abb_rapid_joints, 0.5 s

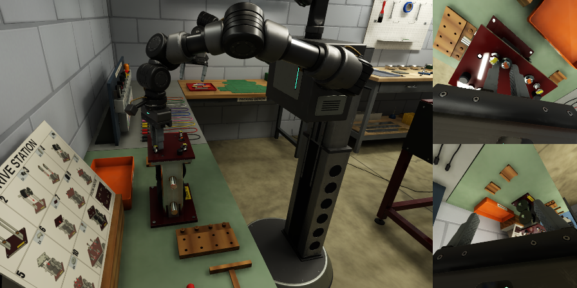R joints 119 70 -99 125 -70 19 95, 454 -334 1122, 25 40 -88, -85 53 0, 100. L joints 111 8 -130 65 -65 34 -8, 648 178 1025, 0 0 -100, 42 -91 0, 20. Torso joints 764. Camera 667 950 1394, -24 -87 -43, -97 24 4
T_ROB_R: MoveAbsJ [119.3,70.1,-98.9,125.2,-70.2,18.8,94.7], vmax, fine, tool0;
T_ROB_R: g_MoveTo 99.6;
T_ROB_L: MoveAbsJ [110.6,7.9,-129.6,65.0,-64.6,33.5,-7.9], vmax, fine, tool0;
T_ROB_L: g_MoveTo 20.0;
Set_torso [763.6];

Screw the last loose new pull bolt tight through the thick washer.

T_ROB_R: MoveAbsJ [119.2,70.2,-98.9,125.2,-70.2,18.8,94.7], vmax, fine, tool0;
T_ROB_L: MoveAbsJ [106.6,8.1,-120.4,58.8,-74.3,28.3,40.3], vmax, fine, tool0;
T_ROB_L: g_MoveTo 20.4;
